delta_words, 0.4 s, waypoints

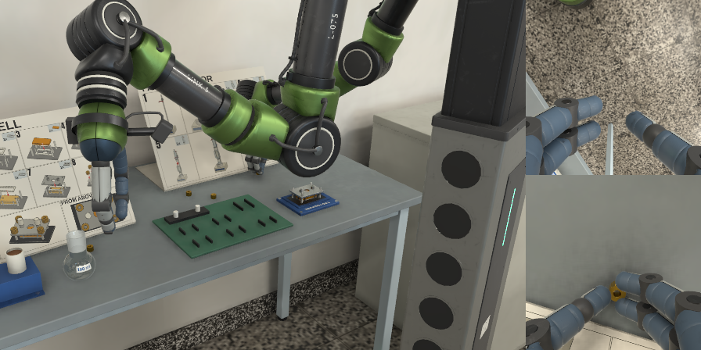R 6 655 1542, 0 100 0, -48 0 -87, 3, tips 0 -11 145, 12 11 146, -12 8 146. L -191 360 679, 0 100 0, 9 0 -100, 19, tips 0 19 146, 12 -17 146, -12 -17 146. Base. Camera 681, 1 40 92, 100 -2 0

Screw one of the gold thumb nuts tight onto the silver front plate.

R right 10 up 40 near 10 ccw 15 close 3t500507497i500496498m500494498 L right 0 ccw 1 open 1t500500499i500501499m500501499 B500500500
